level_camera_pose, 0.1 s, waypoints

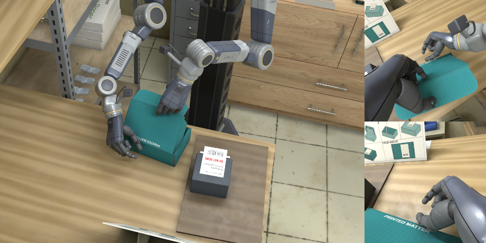R -76 1268 1007, 68 70 -21, -36 8 -93, 10, tips 16 29 124, 15 65 125, 6 43 74, -10 40 66, -21 39 59. L 5 1154 1118, -25 90 37, 38 -26 89, 28, tips 15 -17 124, 15 -77 125, 6 -43 74, -10 -40 66, -21 -39 59. Base. Camera 2174, 5 74 67, 100 -6 0
R481817502568570479464508407010t500500500i500500500m500500500r500500500l500500500 L501788529475590537538474589028t500500500i500500500m500500500r500500500l500500500 B500500500

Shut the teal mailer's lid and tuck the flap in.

R481817502568570479464508407011i499500500m500500498r500501498 L501789529475590537538474589027t500501500m500500499
